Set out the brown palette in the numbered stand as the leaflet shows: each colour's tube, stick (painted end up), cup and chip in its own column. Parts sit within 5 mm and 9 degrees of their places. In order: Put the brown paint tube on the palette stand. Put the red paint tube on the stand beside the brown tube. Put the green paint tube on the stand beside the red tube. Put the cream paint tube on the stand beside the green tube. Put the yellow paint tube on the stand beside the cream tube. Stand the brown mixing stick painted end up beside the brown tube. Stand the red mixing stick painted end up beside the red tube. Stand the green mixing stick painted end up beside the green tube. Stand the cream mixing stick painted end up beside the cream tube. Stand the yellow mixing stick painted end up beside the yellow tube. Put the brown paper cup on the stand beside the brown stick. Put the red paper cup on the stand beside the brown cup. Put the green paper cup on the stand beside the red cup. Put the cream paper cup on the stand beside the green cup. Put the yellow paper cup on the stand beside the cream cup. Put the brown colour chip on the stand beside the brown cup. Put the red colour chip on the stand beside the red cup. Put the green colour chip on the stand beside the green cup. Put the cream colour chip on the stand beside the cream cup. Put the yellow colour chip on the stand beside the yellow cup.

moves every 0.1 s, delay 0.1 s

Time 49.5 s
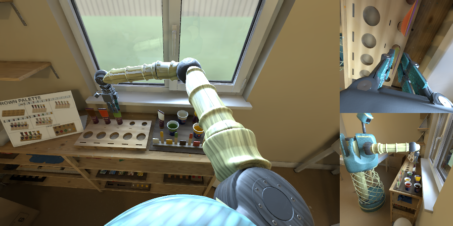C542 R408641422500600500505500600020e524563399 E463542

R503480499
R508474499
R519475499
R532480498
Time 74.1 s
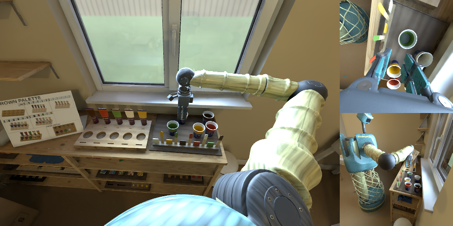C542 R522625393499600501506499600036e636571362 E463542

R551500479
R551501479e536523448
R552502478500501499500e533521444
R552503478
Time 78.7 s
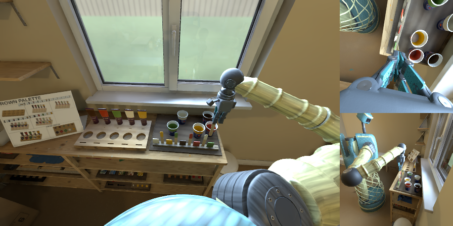C542 R562616375501600500509500600001e664591320 E463542

R446489510500499501500
R445493510
R445497510
R445500510
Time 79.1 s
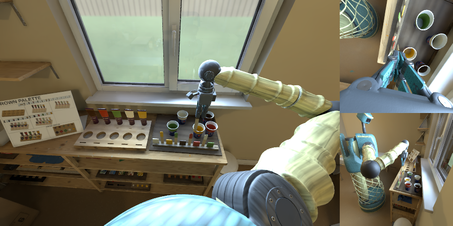C542 R539611379501600499508501600001e651579345 E463542

R445501510501499501500
R446503510
R446504510e456483540
R445505510e454485538
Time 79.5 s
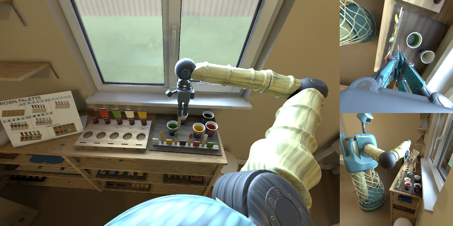C542 R518612383501600500507500600001e633568365 E463542

R445505510
R445504510
R445505510
R445505510
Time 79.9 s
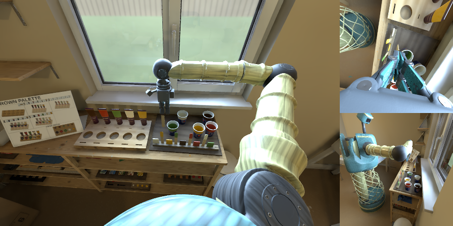C542 R495613387501600499507501600001e612561381 E463542

R446505510500499501500
R446505510e449495521
R446505510
R446505510
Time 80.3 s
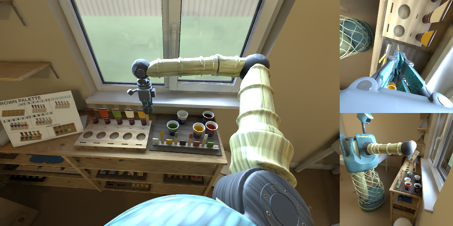C542 R469616392501600499506501600001e589556392 E463542

R446504510
R446504510501499501500
R446505511e448501509
R446505511e448504507
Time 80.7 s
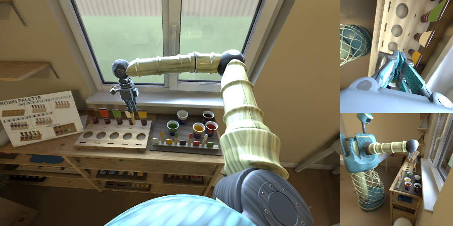C542 R445618396501600499506501600001e565554398 E463542

R446505511
R445505511
R446506510
R446506511
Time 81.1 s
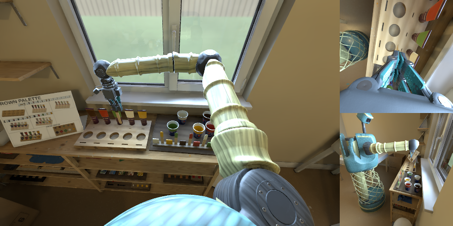C542 R422620400501600498505502600001e542555399 E463542

R446507512502499501500
R447508511
R447509511
R447509511e447512488
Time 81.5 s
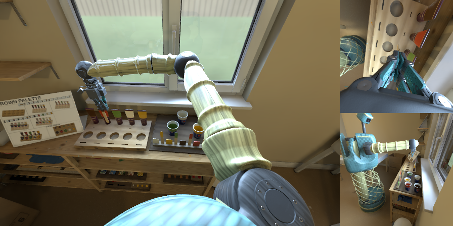C542 R399623405501600499505501600001e518556397 E463542

R447510511
R449514511
R452516511
R465520508
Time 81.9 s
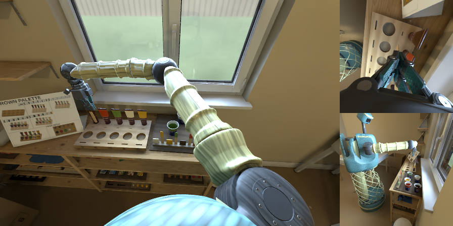C542 R376627409501600499505501600001e494561390 E463542

R479522505
R492519504
R499514503
R501508501
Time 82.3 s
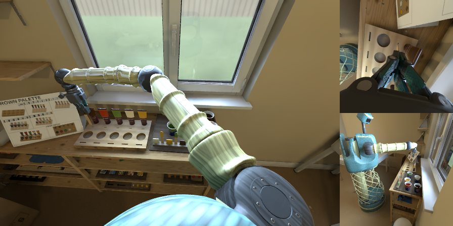C542 R365636411500600500505500600001e482566385 E463542

R500505500
hold
R500501500
hold
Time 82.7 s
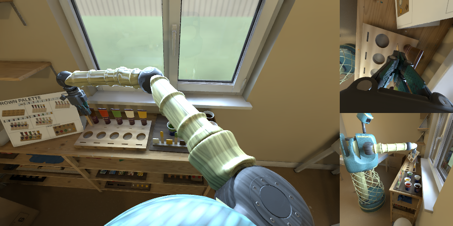C542 R365638411500600500505500600001e482568385 E463542

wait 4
R500501500
R500503500499499500500
R500504500499499499500
R500505500
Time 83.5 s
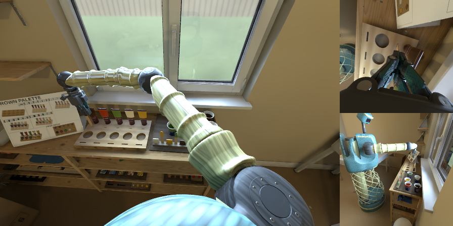C542 R365639411500600500504500600001e482568385 E463542

R499505500
R500505500
R500505500
R500505500
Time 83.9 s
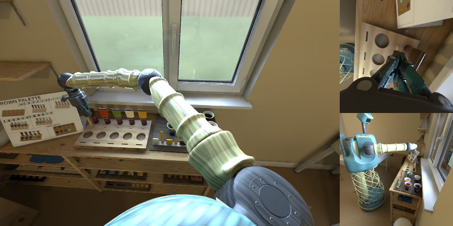C542 R365641411501600499504501600001e481569385 E463542

R500506500
R500500500
hold
hold
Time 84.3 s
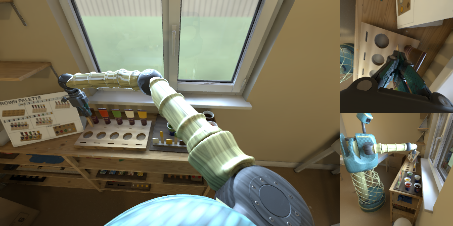C542 R365641411500600499504501600001e481570385 E463542

hold
hold
hold
R500497500
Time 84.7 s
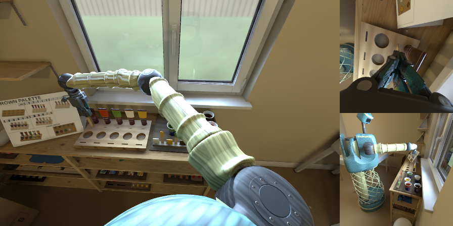C542 R365641411501600499504501600001e481570385 E463542

R500494500
R500492500
R500493500
R500496500
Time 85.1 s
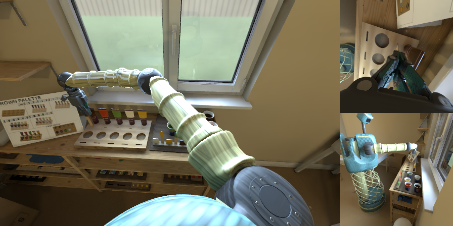C542 R365639411501600499504501600001e481568385 E463542

hold
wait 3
R500501500
R500503500
R500504500
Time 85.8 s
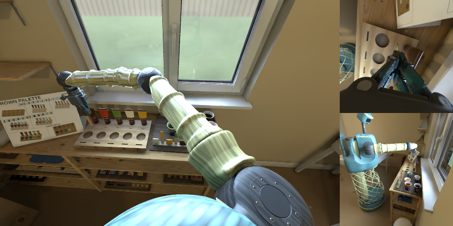C542 R365639412501600499504501600001e481568385 E463542

R499504500
R499504499
R500504499
R500505500
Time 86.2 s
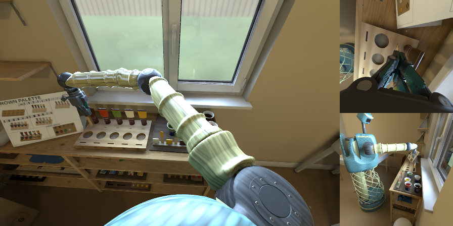C542 R365640412501600499504501600001e481569385 E463542

R500505500
R500505499
R500505499
R500505500
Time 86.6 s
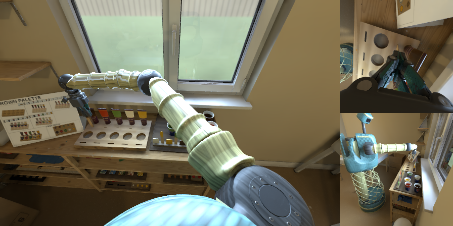C542 R365643411501600499504501600001e481570385 E463542

R500505500
R500505500
R500505499
R500505499
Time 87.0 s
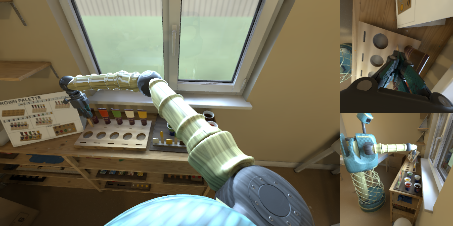C542 R365645412501600499504501600001e481571385 E463542

R500505500
R500504500
hold
hold
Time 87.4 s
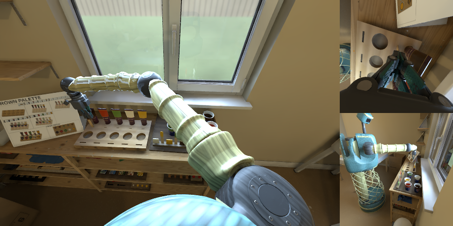C542 R365647412501600499504501600001e481572385 E463542

hold
R500501500500500500516
hold
hold
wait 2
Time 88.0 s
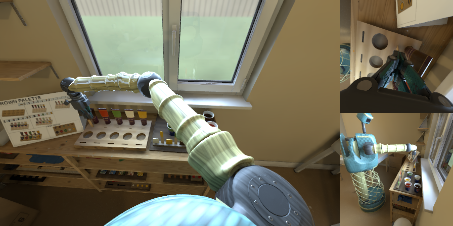C542 R365647412501600499504501600004e481573385 E463542

hold
hold
hold
R500494500
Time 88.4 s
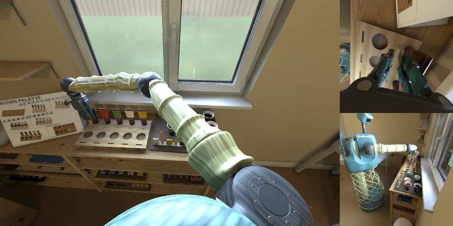C542 R365648412501600499504501600022e481573385 E463542

R500486500
R500477499
R502471499
R511471497
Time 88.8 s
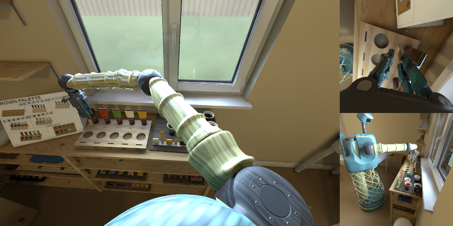C542 R365641411501600499504501600022e481570385 E463542

R527477494
R541483492
R550487490
R552491488
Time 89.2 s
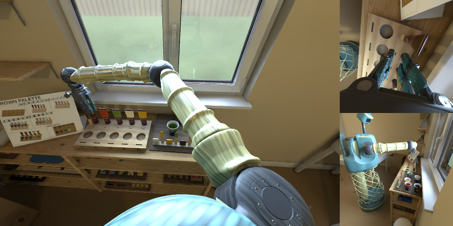C542 R378632409500600500504500600022e493562390 E463542

R553493488
R554495488499500499514e554495513
R555496488499501499500e554496510
R554498488e553499508
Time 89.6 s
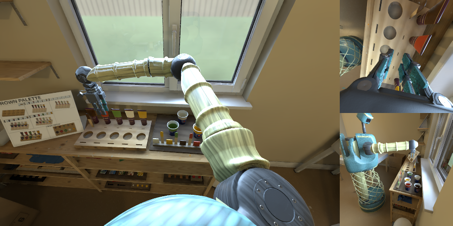C542 R401629404500600500504500600033e518558397 E463542

R554497488
R554497488
R554499488
R554499488499501499500
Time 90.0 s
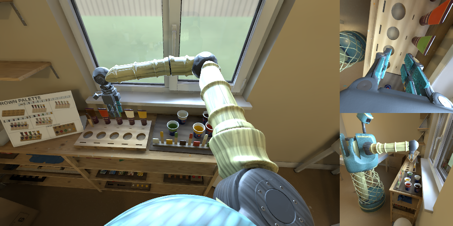C542 R424627399500600500505500600036e541557400 E463542

R554499488
R554499487e554504494
R555499487
R555499488
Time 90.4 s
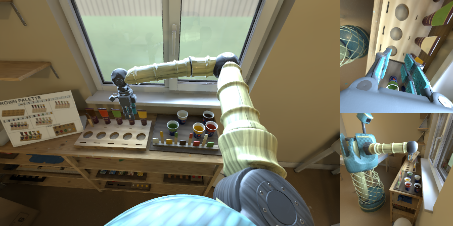C542 R447627394500600500505500600036e564557398 E463542

R554499488500501499500
R554499488
R554499487
R555499487e555512478
